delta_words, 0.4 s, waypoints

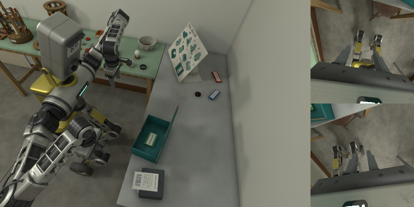R -211 708 274, 0 100 0, -25 0 -97, 26. L -175 667 666, 0 100 0, -24 0 -97, 63. Base. Camera 907, 6 79 61, 100 -7 0

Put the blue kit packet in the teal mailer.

R right 1 away 1 L right 0 tipaway 0 B498500540
